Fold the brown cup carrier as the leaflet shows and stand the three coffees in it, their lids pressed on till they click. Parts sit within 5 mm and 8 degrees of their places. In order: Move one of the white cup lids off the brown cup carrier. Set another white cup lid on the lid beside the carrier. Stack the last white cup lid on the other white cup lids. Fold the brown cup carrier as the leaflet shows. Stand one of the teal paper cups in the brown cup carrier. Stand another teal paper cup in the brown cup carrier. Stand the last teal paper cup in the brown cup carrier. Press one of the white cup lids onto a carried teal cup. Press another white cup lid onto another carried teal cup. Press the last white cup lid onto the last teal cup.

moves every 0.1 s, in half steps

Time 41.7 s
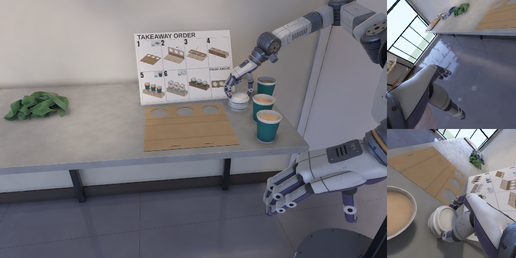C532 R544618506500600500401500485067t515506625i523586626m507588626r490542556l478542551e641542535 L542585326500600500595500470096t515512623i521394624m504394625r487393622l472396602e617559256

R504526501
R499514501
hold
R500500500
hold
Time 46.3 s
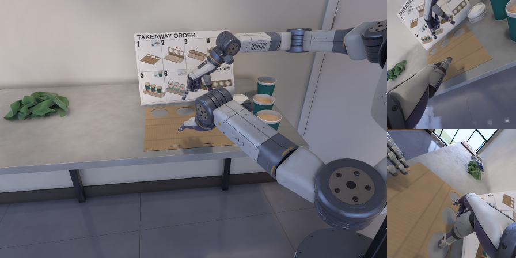C532 R501613489498600500401498487071t515488623i516603625m506545580r490540566l478539560e602569527 L504623418500600500530500405029t556396575i526359600m504346602r482355597l461380589e558584330

Rm500499495
hold
R500506500t500511501i499488500 L500512500
R500518500 L500536500e504510501
R500526500t500513500i500489498 L501556499e507518501
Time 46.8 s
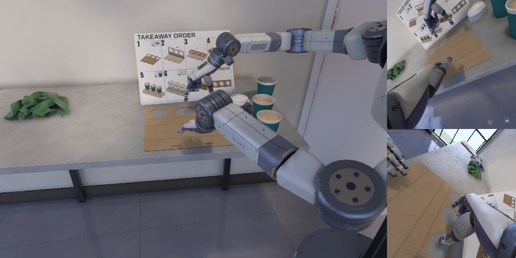C532 R501614489498600500401498487056t515497624i515592626m506544575r490540566l478539560e602569527 L504626418500600500530500405029t556396575i526359600m504346602r482355597l461380589e559585330

R500528500t500510495i500489486 L503564497
R500528500t500512489i501488483 L504558493
R501528499t501512484 L502546489
R501528499t500505491 L503530479m500499498
R500528500t500503494i500501500 L505522467
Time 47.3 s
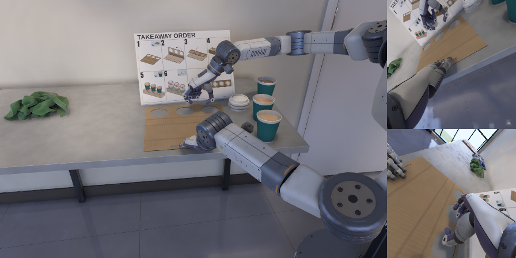C532 R502622489498600500401498487031t516514610i516578608m506544575r490540566l478539560e602572527 L505637416499600502530502405032t556396575i526356596m504342597r482354596l461380589e562590328

R499530501t500503499i501497499m500500499r500500499l501500499 L505516459i501500500m500503504
R499528499t500502497i500500499r499500500l501500500 L506512454i501500500m500507508r500502502
R499520499t500502500i500497499l500500499 L504512463i501501501m500507509r500502503
Rt500500498i499501500l500500501 L503512479i501501500m500506507
Rt500500499i500501500 L501512490m500509510r500503504
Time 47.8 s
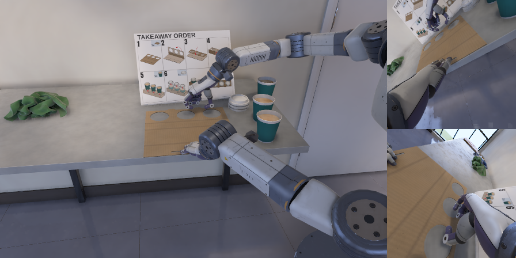C532 R502627489498600500401498487028t516517608i516576607m506544574r489540566l479539559e602573526 L506638408498600503530503405033t556396575i527355595m505342596r482353596l461380589e564592321

Rr501500500 Li500501500m500509511
Li500501500m500510511
Li500501499m499510512
Li501500498m499509510
Rl500500499 Li501499497m499509510
Li501498496m499511512
Li501498495
Li501497494r499503503
Li501497494m499512513
Li500497494
Li500499498m499513514
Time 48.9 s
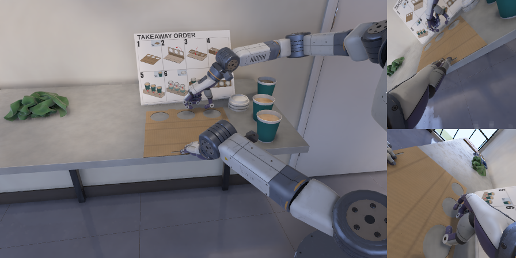C532 R502627489498600500401498487029t516517607i516577607m506544574r490540566l479539559e602573526 L506638409498600503530504405032t556396575i528354594m504344598r482355597l461380588e564592321

Li499500500m499514514
R496502499 Lm499514515
Lm499515515
Li500499498m500515515
Lm500516516
Lm500516516
R500504500 L501516493491500495500i500500499m500517516
R500518500 Lm500517516
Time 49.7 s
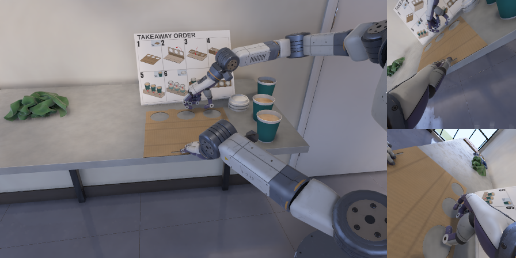C532 R501627489498600500401498487029t516517607i516577607m506544574r490540566l479539559e602574526 L506637409498600504529504405031t556396575i527356597m504345600r482356598l461379588e564592321

R499530501 Lm500517517r500501501
R499536501 Lm500517516
R500534503
R499522501 Lr501500500
Li501498497m500518516r501499499
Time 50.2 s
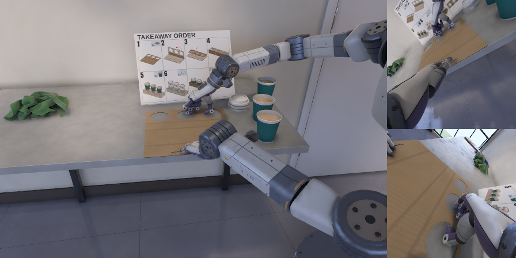C532 R502634489498600500401498487028t516517606i516577607m506544574r490540566l479539559e602576525 L506637409498600504529505404029t556396575i526358599m504346601r482357599l461379588e564592321

Li501498496r500499499
Rt500499500 Li501498496r500499499
Rt501505500i501494500 Li501497494
Rt501512500i501488501 Li501496493m501517516
Ri501488501 Li501496494
Rt501509500i500495500 Li500498497m501518516
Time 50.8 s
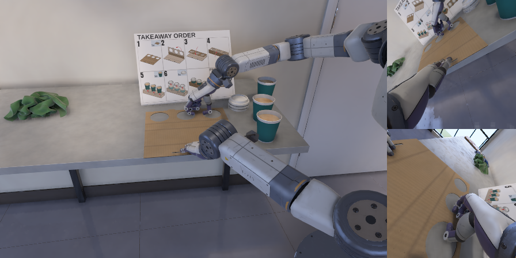C532 R502634489498600500401498488017t516524607i517568608m506544574r490540566l479539559e602576525 L506637409498600504529505405030t556396575i527356597m504346601r483355598l461379588e564592321

Rt500496500
Rt500497499i501497498r500500499
Rt500499499i501494498m500500497r500500497l501500498 Li500498498
R500508500t500501499i501495498
Rt501504500i501494499m500500497r500500497l501501497 Li500498497
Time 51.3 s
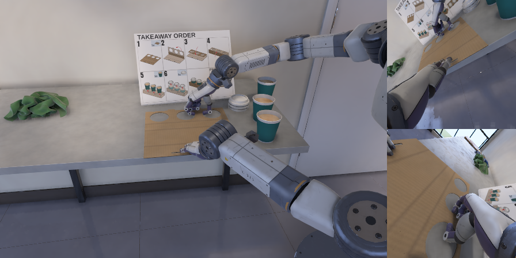C532 R501634489498600500401498487017t516523606i517566607m506544571r491540564l479539558e602576525 L506637409498600504529505405030t556396575i527356596m505347602r483355598l461379588e564592321

Rm500500497r500500497
Rt500503499i501493498m500500497l500500498 Li500501501
Rm500500497r499500497l500500498
hold
R500506500m501500497r500501497l500501498 Ll500500499
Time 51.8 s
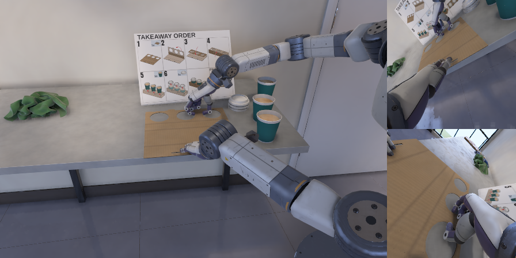C532 R502634489497600500401497487017t517524606i518567608m506544567r490540559l479540554e602576525 L506637409498600504529505405030t556396575i527356597m504347602r483355598l461379588e564592321

R499496499507500501500
R500484497516500501500m500500497r500501498l500501498 Ll500501500
R500470494520500502500 Ll499497496
R500464494524500503500
R500460492529502504500m500501499r500501499l500501499
